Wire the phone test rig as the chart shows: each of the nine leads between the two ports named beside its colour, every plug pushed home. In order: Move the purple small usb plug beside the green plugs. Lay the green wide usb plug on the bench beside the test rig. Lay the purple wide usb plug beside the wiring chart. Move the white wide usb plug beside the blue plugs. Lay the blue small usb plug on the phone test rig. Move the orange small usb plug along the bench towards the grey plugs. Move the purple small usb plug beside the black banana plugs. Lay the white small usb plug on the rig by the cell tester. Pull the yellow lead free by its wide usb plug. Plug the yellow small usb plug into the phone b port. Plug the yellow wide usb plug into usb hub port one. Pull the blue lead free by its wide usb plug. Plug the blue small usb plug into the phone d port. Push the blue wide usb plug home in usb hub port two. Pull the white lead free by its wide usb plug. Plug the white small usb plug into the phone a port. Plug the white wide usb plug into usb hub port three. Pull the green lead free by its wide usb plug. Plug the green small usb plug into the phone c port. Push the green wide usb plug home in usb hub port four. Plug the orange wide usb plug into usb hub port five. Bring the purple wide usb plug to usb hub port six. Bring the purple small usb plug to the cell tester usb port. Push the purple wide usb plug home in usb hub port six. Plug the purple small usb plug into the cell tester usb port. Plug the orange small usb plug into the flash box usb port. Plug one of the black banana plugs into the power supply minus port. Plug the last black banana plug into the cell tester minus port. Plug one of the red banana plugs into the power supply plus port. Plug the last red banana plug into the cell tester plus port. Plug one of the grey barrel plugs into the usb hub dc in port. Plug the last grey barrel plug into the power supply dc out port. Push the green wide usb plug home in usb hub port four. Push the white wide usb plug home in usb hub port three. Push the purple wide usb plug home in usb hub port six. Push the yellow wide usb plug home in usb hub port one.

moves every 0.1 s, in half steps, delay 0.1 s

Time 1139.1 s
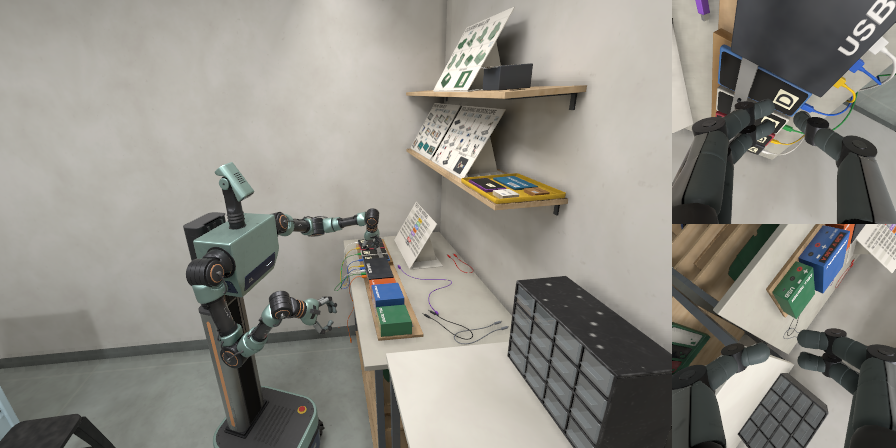C521 R481692516569557544522425563024t500479630i512520631m488520631e390716509 L533709694497593538412515455018t500518645i512483647m488483647e458669688

L492496481481470495500
L494496487487482497500
L495496494
hold
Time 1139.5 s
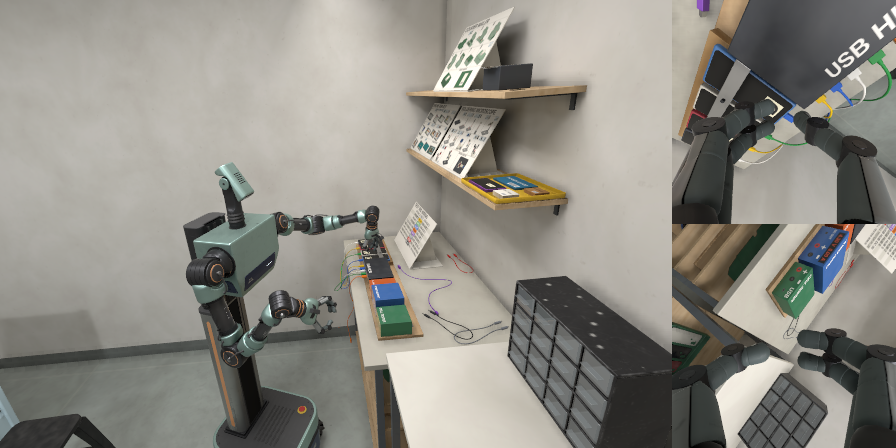C521 R481692516569557544522425563024t500479630i512520631m488520631e390716510 L532709691494596527422512439018t500518645i512483647m488483647e458667689

L497496500500500500500
hold
hold
hold
hold
